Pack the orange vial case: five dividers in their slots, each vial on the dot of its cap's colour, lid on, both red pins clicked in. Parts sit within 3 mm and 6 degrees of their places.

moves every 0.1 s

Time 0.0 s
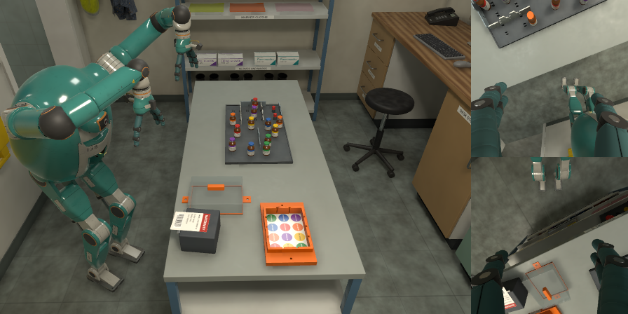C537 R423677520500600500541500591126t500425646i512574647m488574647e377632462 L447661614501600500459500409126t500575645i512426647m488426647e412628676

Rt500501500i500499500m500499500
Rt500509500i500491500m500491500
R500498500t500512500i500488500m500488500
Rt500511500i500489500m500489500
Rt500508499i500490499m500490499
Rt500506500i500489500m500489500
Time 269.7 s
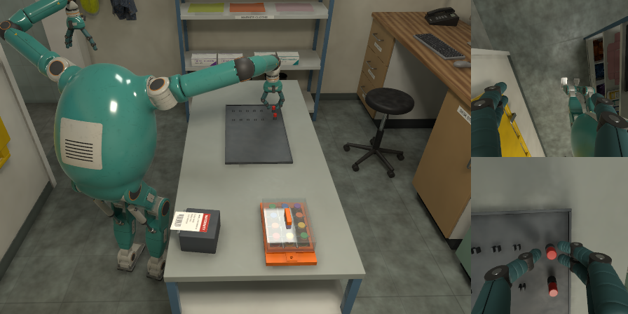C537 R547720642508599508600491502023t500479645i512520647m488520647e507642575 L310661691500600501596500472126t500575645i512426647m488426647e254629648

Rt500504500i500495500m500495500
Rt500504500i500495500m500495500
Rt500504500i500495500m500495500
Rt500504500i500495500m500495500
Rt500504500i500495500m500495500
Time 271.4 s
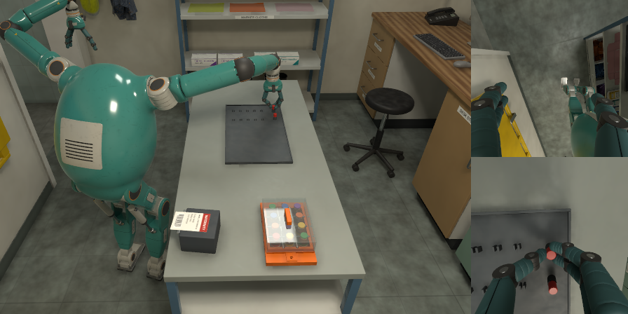C537 R547718642508599508600491502005t500488645i512508646m488511647e507642575 L310661691500600501596500472126t500575645i512426647m488426647e254629648

R500478500
R500472500
R500465500
R500460500
R499464500
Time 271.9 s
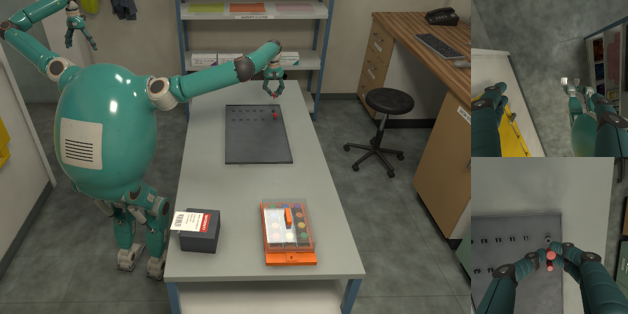C537 R547700642509599508600491501005t500488645i512508646m488511647e507640572 L310661691500600501596500472126t500575645i512426647m488426647e254629648

R500475499t500511495i500493497m500489495
R500488500t500509496i500494498m500490496
R500496500
hold
hold
hold
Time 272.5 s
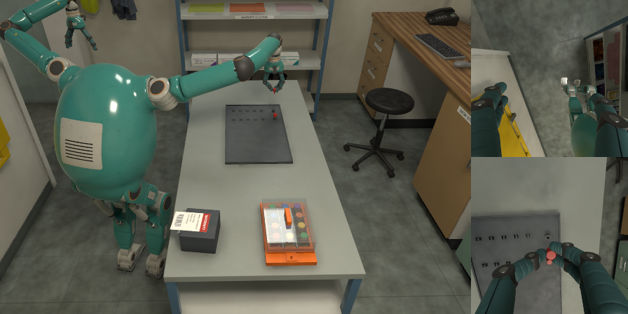C537 R547695642508599508600491501005t500488645i512508646m488511647e506640572 L310661691500600501596500472126t500575645i512426647m488426647e254629648

B496499500
B488498500
B479497500
B471496500
B463494500
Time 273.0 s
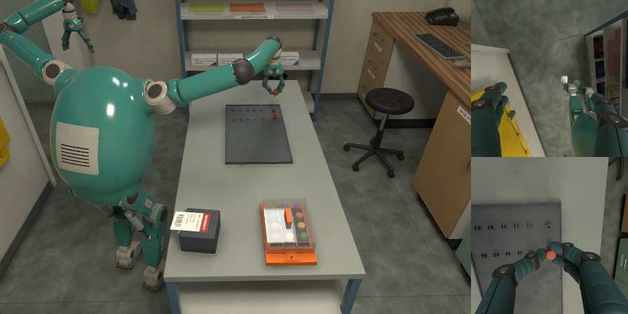C537 R546696634508599507600491501005t500488645i512508646m488511647e505640564 L309661683500600501596500472126t500575645i512426647m488426647e253629640

R500500499 B456493500
B450492500
B445491500
B440490500
B436490500
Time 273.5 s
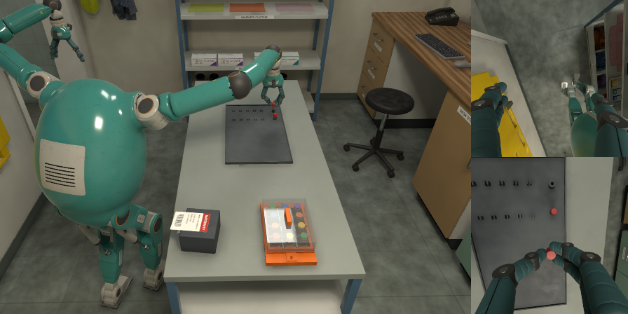C537 R543696603508599507600491501005t500488645i512508646m488511647e502640536 L305661652500600501596500472126t500575645i512426647m488426647e249629612

B433489500
B431489500
B430489500
B430489500
B431489500
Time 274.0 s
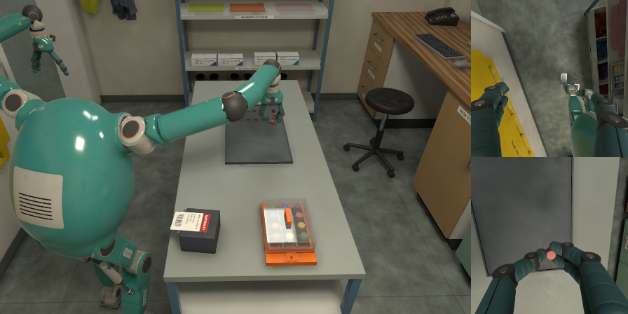C537 R538696565508599508600491501005t500488645i512508646m488511647e498640499 L301661614500600501596500472126t500575645i512426647m488426647e245629575

B433489500
B437490500
B442491500
B447492500
B452492500
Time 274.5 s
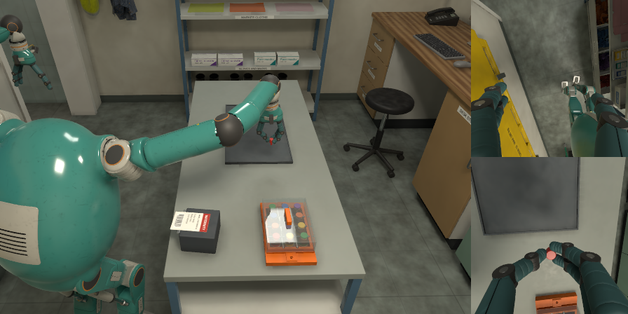C537 R534696533508599508600491501005t500488645i512508646m488511647e494640465 L297661582500600501596500472126t500575645i512426647m488426647e241629541

B459493500
B466494500
B474496500
B482497500
B490499500
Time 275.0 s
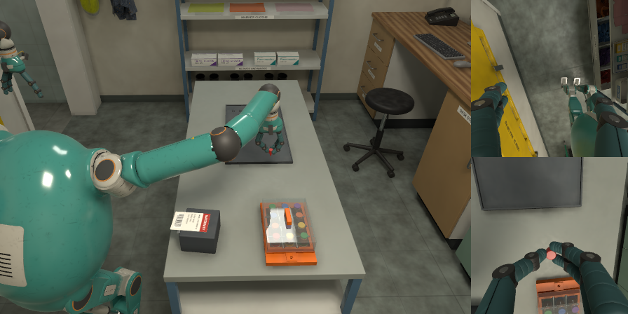C537 R532695518509599508600491501005t500488645i512508646m488511647e492640448 L295661566500600501596500472126t500575645i512426647m488426647e239629524

hold
hold
hold
hold
hold
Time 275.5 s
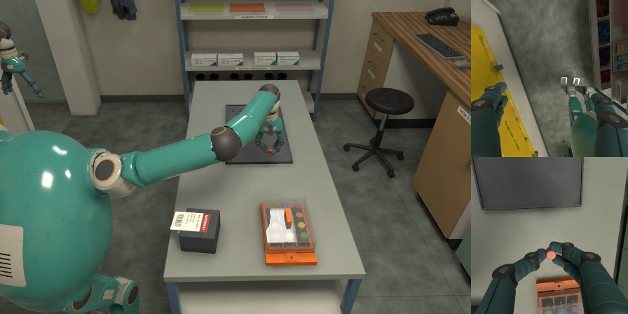C537 R532696518508599508600491501005t500488645i512508646m488511647e492640448 L295661567500600501596500472126t500575645i512426647m488426647e239629524

hold
hold
hold
R501500488
R502500474500501500500
R504500460500502500500
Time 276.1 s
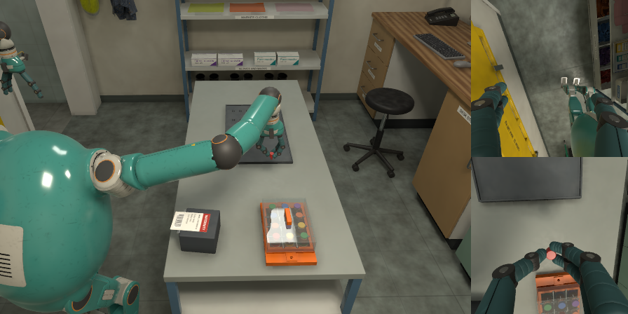C537 R533696513509599507600491501005t500488645i512508646m488511647e493642442 L295661567500600501596500472126t500575645i512426647m488426647e239629524

R504500452500503500500
R505500447
R505500446500502500500t500511495m500488495e495524458
R505500446499503500500t500512495i500492497m500487495
R504500446499503500500t500511495i500494497m500488495
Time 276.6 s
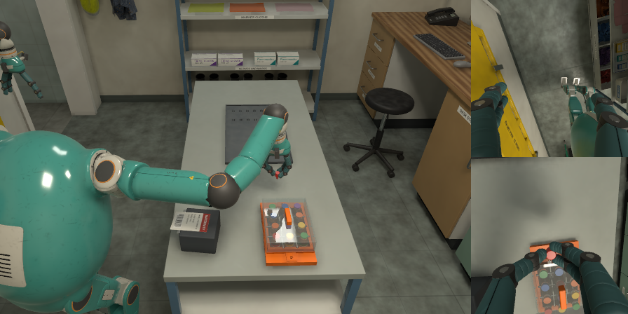C537 R535695482509599507599491495004t500488645i512508646m488511647e491656419 L295661567500600501596500472126t500575645i512426647m488426647e239629524

R504500446499502500500t500510496i500494498m500489496
R505501446499503501500t500509496i500495498m500490496e484509465
R505501447e482501466
R505500447500502500500e483502470
R505500447500503500500
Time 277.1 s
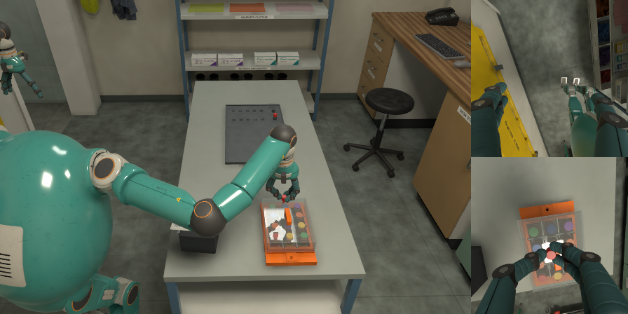C537 R538696453509599507599492491004t500488645i512508646m488511647e483661401 L295661567500600501596500472126t500575645i512426647m488426647e239629523

R505500447499503500500
R505500447499503500500
R504501448
R504505448500502500500
R504511453500502500500
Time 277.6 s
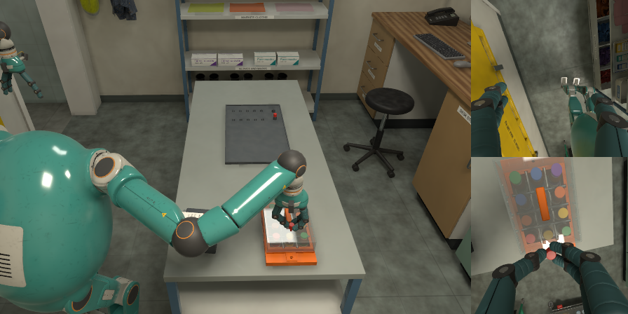C537 R540697425509599506599492487004t500488645i512508646m488511647e474665390 L295661567500600501596500472126t500575645i512426647m488426647e239629523

R503518470
R502522488499501500500
R501515498
hold
hold
hold
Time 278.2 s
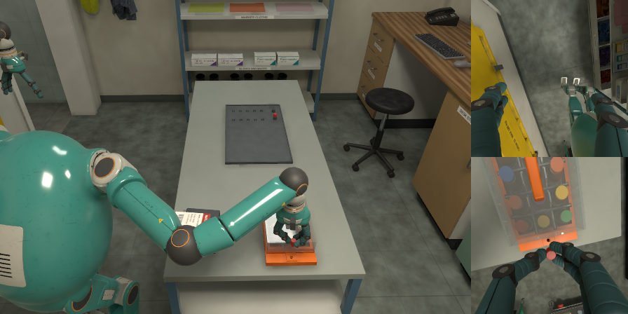C537 R541704419509599506599492486004t500488645i512508646m488511647e471669386 L295661567500600501596500472126t500575645i512426647m488426647e239629523

R500506501500500499500
R500513501500501499500
R500520500499502499500
R500522500e496507497
R500520500
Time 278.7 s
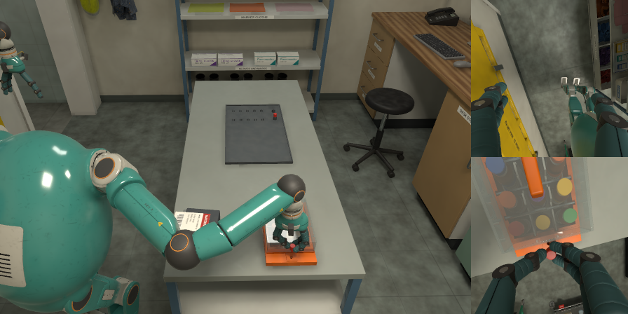C537 R541711419511599504598490484004t500488645i512508646m488511647e469672385 L295661567500600501596500472126t500575645i512426647m488426647e239629523

R500515500
R500508500
hold
hold
R500501500
R500503500
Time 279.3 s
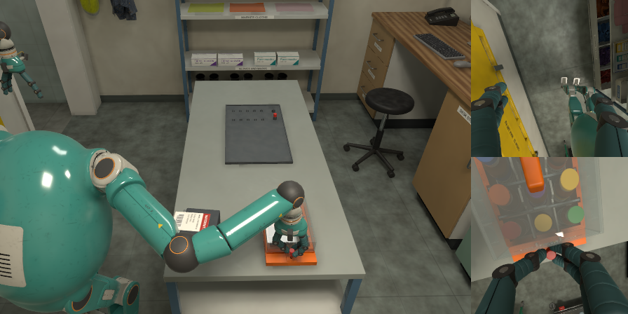C537 R541715419511599505598490484004t500488645i512508646m488511647e469674385 L295661567500600501596500472126t500575645i512426647m488426647e239629523

R501504500
R501505500
R500504500
R500504499
R500503500
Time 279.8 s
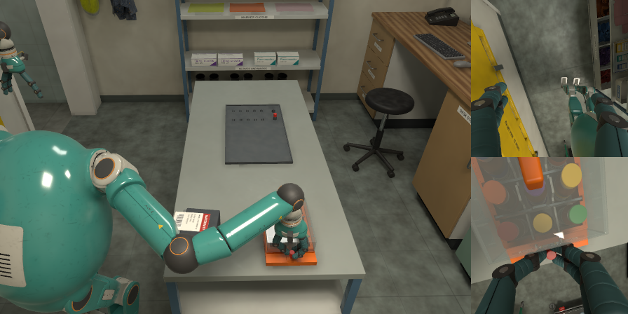C537 R541718419511599505598490484004t500488645i512508646m488511647e469675385 L295661567500600501596500472126t500575645i512426647m488426647e239629523

R500503500t500510496m500488495
R500504500t500511495i500493497m500487494
R500505500t500512495i500492497m500486494
R501505500t500513495
R501506500i500492497m500486494
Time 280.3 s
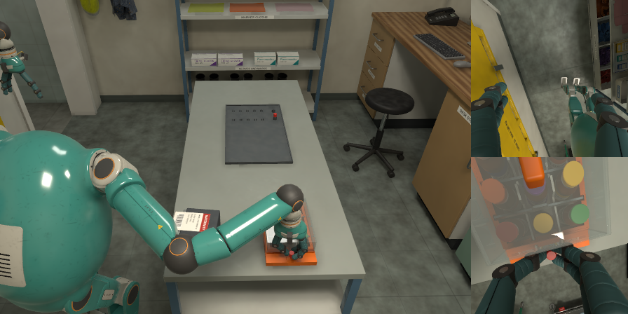C537 R541718419511599504598490484004t500488645i512507646m488511647e468675385 L295661567500600501596500472126t500575645i512426647m488426647e239629523

R501507500
R501506500
R500506499
R501507499
R501501500
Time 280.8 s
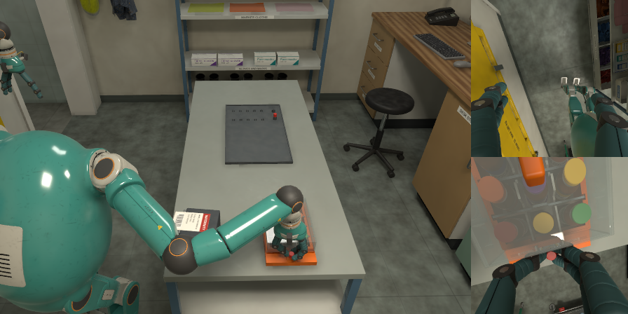C537 R541719419511599505598490484003t500488645i512507646m488511647e468676385 L295661567500600501596500472126t500575645i512426647m488426647e239629523

hold
hold
hold
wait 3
R501503500
R501506500
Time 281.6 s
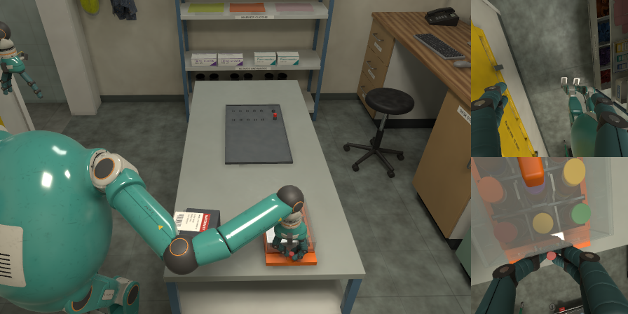C537 R541719419511599505598490484003t500488645i512507646m488511647e468675385 L295661567500600501596500472126t500575645i512426647m488426647e239629523

R501508500
R501509500
R501511499
R501513499
R501514500t500513494i500491496m500488495
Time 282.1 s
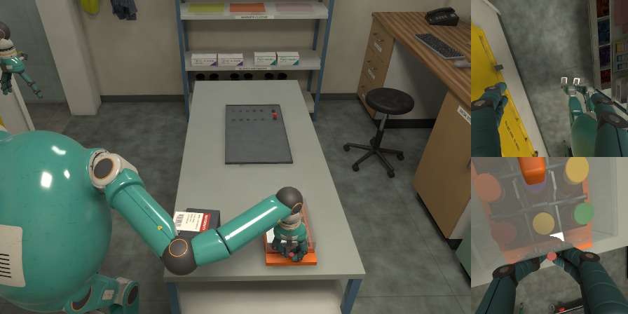C537 R541720419511599505598490484003t500489644i512507646m488511646e468676385 L295661567500600501596500472126t500575645i512426647m488426647e239629523

R501514500
R502516499
R502502500
hold
hold
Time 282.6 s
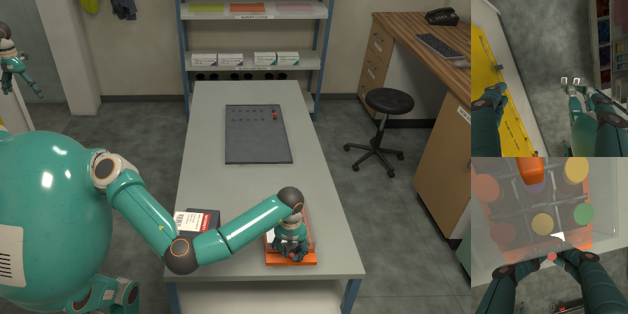C537 R541721419510599504598490484002t500489644i512506646m488512646e468676385 L295661567500600501596500472126t500575645i512426647m488426647e239629523

hold
R501502500
hold
R501501500
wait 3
R500500500
hold
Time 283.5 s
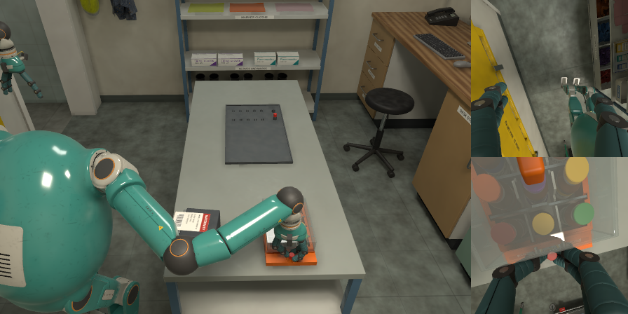C537 R541720419511599504598490484002t500489644i512506646m488512646e468676385 L295661567500600501596500472126t500575645i512426647m488426647e239629523

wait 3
R501501500t500507497i500496498m500493498
R501502500t500499500i500499500m500499500
Rt500498500i500502500m500501500
Rt500497500i500503500m500503500
Rt500497500i500504500m500504500
R500502499t500494501i500510500m500505500
Rt500492502i500512501m500505500
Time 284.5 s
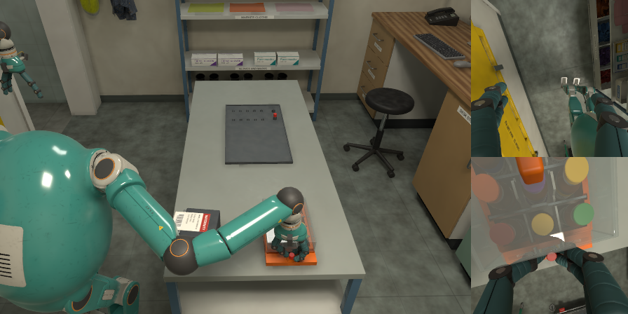C537 R541721419511599505598490484013t500484644i512513646m488517646e468676385 L295661567500600501596500472126t500575645i512426647m488426647e239629523

Rt500491502i500510501m500503500
Rt500498501i500504501
hold
Ri500499500m500502501
Rt500502500
R500495500m500502501
R500486500
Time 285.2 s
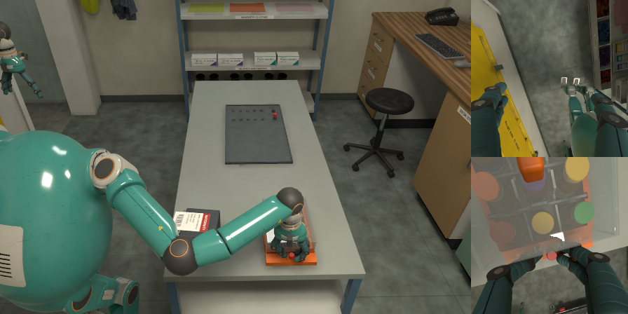C537 R541720419511599504598490484020t500481645i512518647m488519647e468676385 L295661567500600501596500472126t500575645i512426647m488426647e239629523

R500473500m500499500
R500460500
R500457500t500499500
R500464500
R500478500
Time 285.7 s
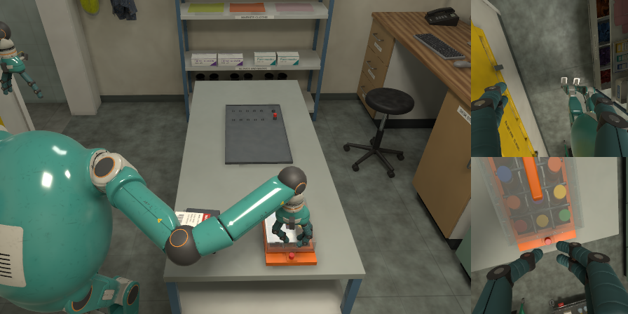C537 R541702419511599505598490484020t500481645i512518647m488518647e470667386 L295661567500600501596500472126t500575645i512426647m488426647e239629523

R500491500
R500498500
hold
hold
B502500500
B508501500
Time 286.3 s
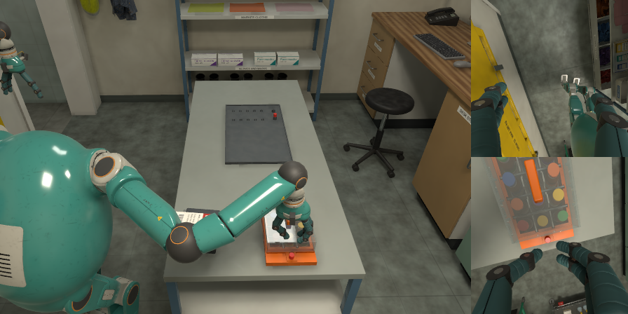C537 R541699419511599505598490484020t500481645i512518647m488518647e471666387 L295661567500600501596500472126t500575645i512426647m488426647e239629524

B518503500
R501500502500500500500 B528504500
B537505500
B544507500
B551508499
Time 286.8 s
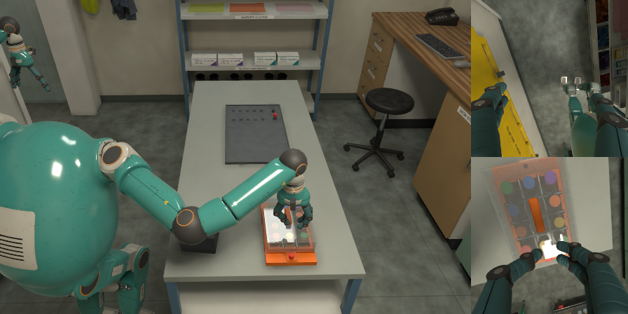C537 R543699435511599505598490484020t500481645i512518647m488518647e473666403 L298661582500600501596500472126t500575645i512426647m488426647e241629540

B557508499
B562509500
B566510500
B568510499
B569510499
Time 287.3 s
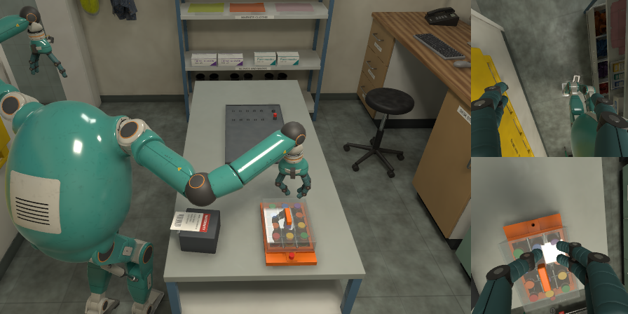C537 R547699469511599505598490484020t500481645i512518647m488518647e477666436 L302661617500600501596500472126t500575645i512426647m488426647e246629574

B568510500
B567510500
B563509500
B559508499
B553508499
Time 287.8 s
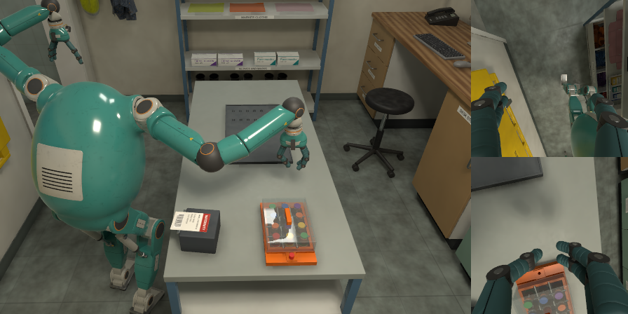C537 R552699504511599505598490484020t500481645i512518647m488518647e482666471 L307661652500600501596500472126t500575645i512426647m488426647e250629609

B547507500
R499500499 B539506500
B531504500
B522503500
B513502500
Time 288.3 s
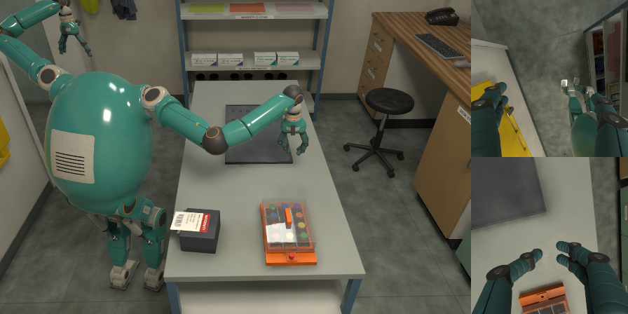C537 R555699523511599504598490484020t500481645i512518647m488518647e485666491 L310661671500600501596500472126t500575645i512426647m488426647e253629629

hold
hold
hold
hold
hold
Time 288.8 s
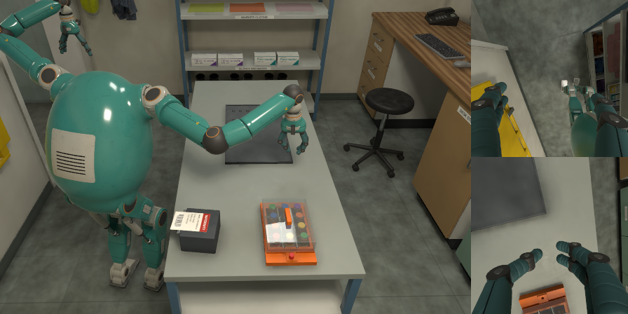C537 R555699524511599505598490483020t500481645i512518647m488518647e485666492 L310661673500600501596500472126t500575645i512426647m488426647e253629630

hold
hold
hold
R499500512
R498500527499499500500
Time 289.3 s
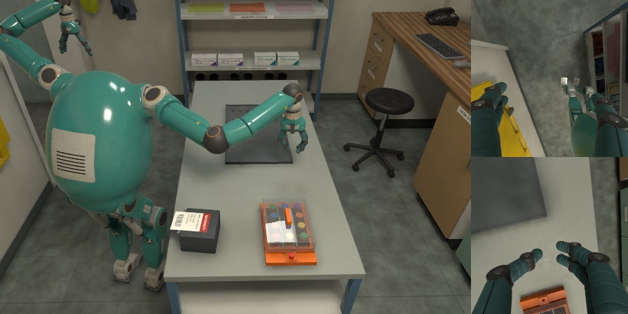C537 R555699527511599505598490484020t500481645i512518647m488518647e485666492 L310661673500600501596500472126t500575645i512426647m488426647e253629630

R497500541498497500500
R497499550498497501500e517488518
R496499555498497501500e518480521
R495500556498497500500e519482525
R495500556498497500500e520488529
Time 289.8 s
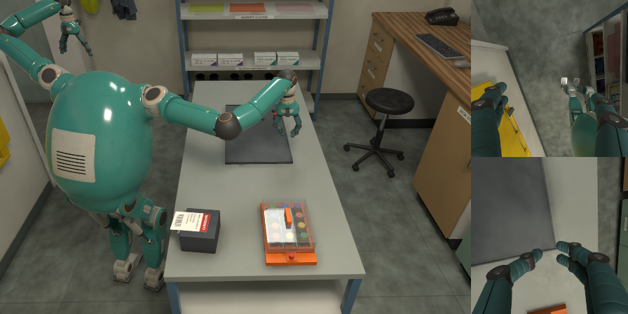C537 R553699552510599501599490489020t500481645i512518647m488518647e494660502 L310661673500600501596500472126t500575645i512426647m488426647e253629630

R496499555498497501500e520489532
R496499555498497501500e519487535
R496500555498497500500e517486537
R496499556499497500500e515483540
R496499555499497500500
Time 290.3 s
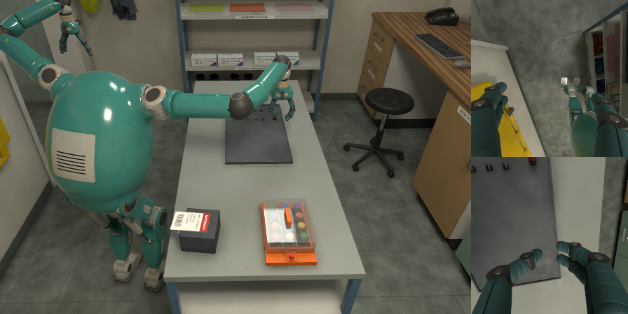C537 R550699585509600497599491495020t500481645i512518647m488518647e504652522 L310661673500600501596500472126t500575645i512426647m488426647e253629630

R496500555498497501500
R496500555498497501500
R495501555498497500500
R495503555499498500500
R496511552499498500500
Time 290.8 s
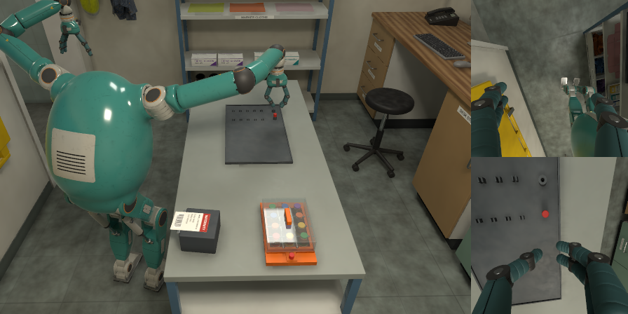C537 R548700614508599494600492500020t500481645i512518647m488518647e506642550 L310661673500600501596500472126t500575645i512426647m488426647e253629630

R497521546
R498526529500499500500
R499525512
R500515502
hold
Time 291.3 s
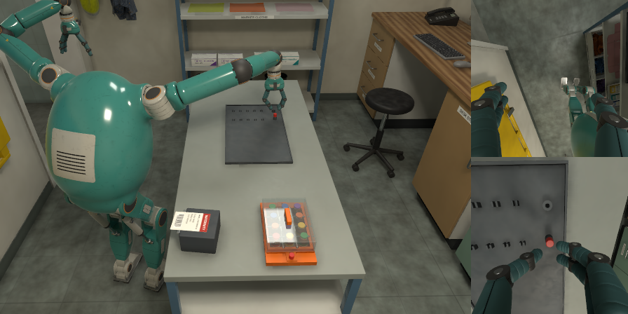C537 R547711624509599493600492502020t500481645i512518647m488518647e504640566 L310661673500600501596500472126t500575645i512426647m488426647e253629630

hold
hold
R500507501
R500514501
R500517500
R500516500
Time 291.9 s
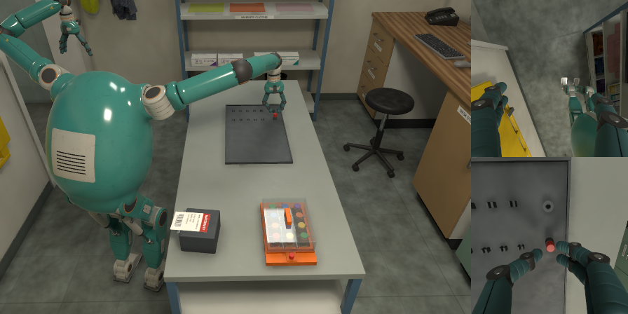C537 R547715625508599493600492502020t500481645i512518647m488518647e504640566 L310661673500600501596500472126t500575645i512426647m488426647e253629630

R500513500e498498505
R500510500
hold
R500502500
hold
hold
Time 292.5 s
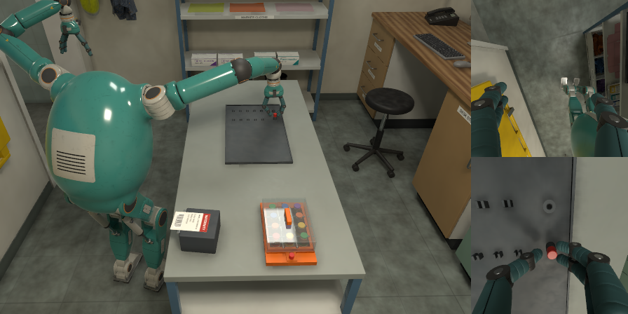C537 R547720625509599493600492502020t500481645i512518647m488518647e504640568 L310661673500600501596500472126t500575645i512426647m488426647e253629630

Rt500504500i500496500m500495500
Rt500505500i500495500m500494500
Ri500495500m500494500
Rt500505500i500495500m500494500
Rt500505500i500495500m500494500
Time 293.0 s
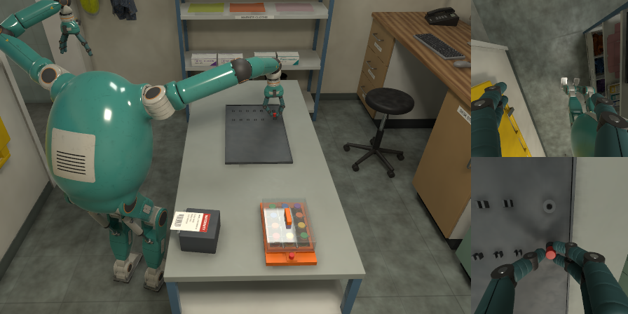C537 R547720625509599493600492502010t500486645i512513647m488512647e504640568 L310661673500600501596500472126t500575645i512426647m488426647e253629630

Rt500500501i500495500m500499499
Rt500499500i500495500
Rt500505498i500498499m500494498
Rt500511495i500495497m500490497
Rt500513495i500494497m500489497
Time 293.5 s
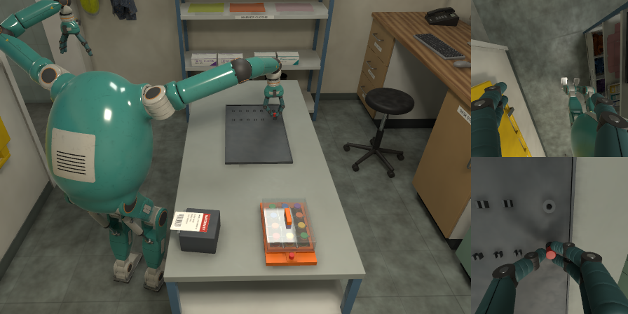C537 R547720625509599493600492502005t500487645i512510646m488511647e504640568 L310661673500600501596500472126t500575645i512426647m488426647e253629630

Ri500493497
Rm500490496
Rt500510496
hold
hold
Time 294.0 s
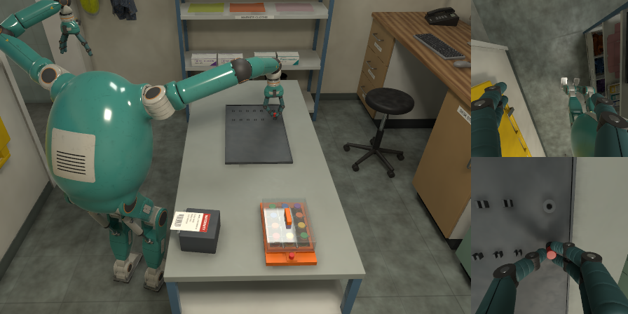C537 R547720625509599493600492502005t500488645i512510646m488511647e504640568 L310661673500600501596500472126t500575645i512426647m488426647e253629630

R500493500
R500485500
R500475500
R500467498
R500459494
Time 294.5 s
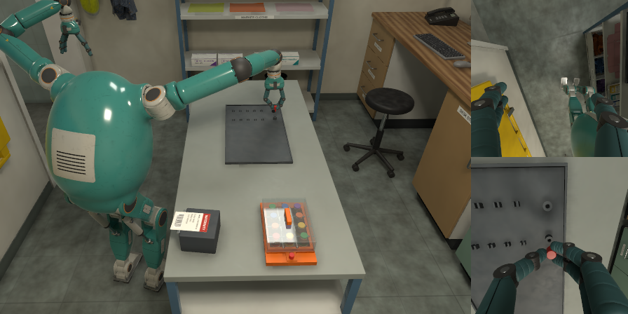C537 R547707624509599494600491502005t500488645i512510646m488511647e504638566 L310661673500600501596500472126t500575645i512426647m488426647e253629630

R499457487
R498468471499499500500t500511495m500489495
R498482456t500512494i500491496m500488495
R499493448500498500500t500514494i500490496m500487495
R498498447500498500500t500514493i500490495m500486494e505533448
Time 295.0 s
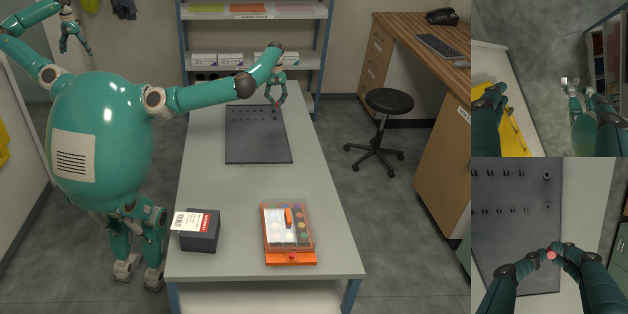C537 R546695605509599494600491504004t500489645i512509646m488511647e507644545 L310661673500600501596500472126t500575645i512426647m488426647e253629630

R497501447499498500500e500532453
R497501447e495530455
R498501447499498500500e491524457
R498500447e486510457
R497500447499498500500t500512495i500492497m500488495e481498456
